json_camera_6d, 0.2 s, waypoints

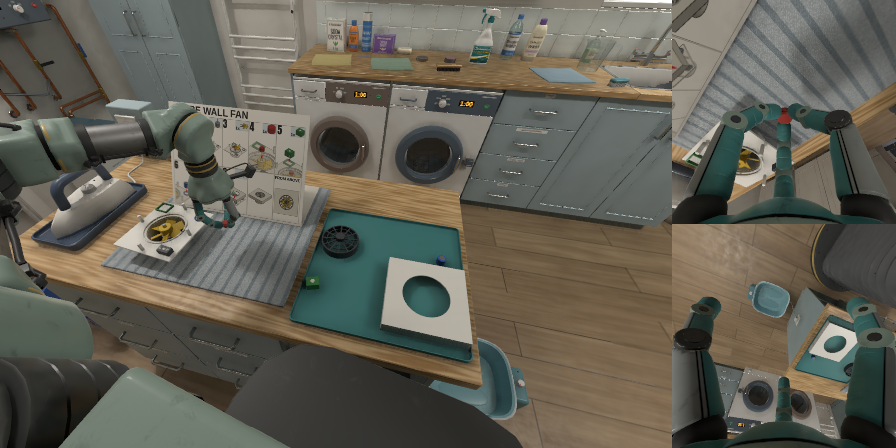R 472 87 228, 0 71 71, -93 -27 26, 142, tips 0 -82 147, 71 41 147, -71 41 147. L -273 -7 668, 1 70 71, 86 36 -36, 12, tips 0 14 146, 11 -6 146, -13 -8 146. Base. Head 22 45. Camera 563, 0 -70 -71
{"right": {"position": [0.472, 0.087, 0.228], "rotation": [-0.376, 0.657, -0.654, -0.927, -0.266, 0.265], "gripper": 0.142, "thumb": [0.000, -0.082, 0.147], "index": [0.071, 0.041, 0.147], "middle": [-0.071, 0.041, 0.147]}, "left": {"position": [-0.273, -0.007, 0.668], "rotation": [0.504, -0.620, 0.601, 0.864, 0.355, -0.358], "gripper": 0.012, "thumb": [0.000, 0.014, 0.146], "index": [0.011, -0.006, 0.146], "middle": [-0.013, -0.008, 0.146]}, "base": [0.000, 0.000, 0.000], "head": [0.385, 0.787]}

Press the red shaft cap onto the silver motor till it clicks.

{"right": {"position": [0.472, 0.087, 0.228], "rotation": [-0.376, 0.657, -0.654, -0.927, -0.267, 0.264], "gripper": 0.142, "thumb": [0.000, -0.082, 0.147], "index": [0.071, 0.041, 0.147], "middle": [-0.071, 0.041, 0.147]}, "left": {"position": [-0.343, -0.015, 0.668], "rotation": [0.474, -0.628, 0.617, 0.881, 0.338, -0.332], "gripper": 0.000, "thumb": [0.000, -0.002, 0.137], "index": [-0.008, 0.005, 0.134], "middle": [0.007, 0.004, 0.133]}, "base": [0.000, 0.000, 0.000], "head": [0.385, 0.787]}
